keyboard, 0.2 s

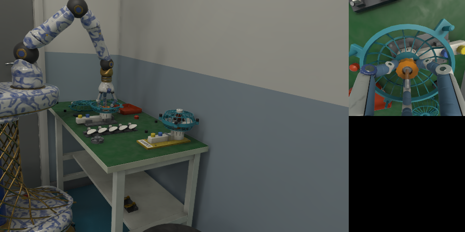R -366 415 1557, 0 100 1, -99 0 13, 44, tips 0 -29 146, 26 15 146, -26 15 146. Base. Camera 509, 2 27 96, 100 -9 0

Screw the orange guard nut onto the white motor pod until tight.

> a1 e24 x15
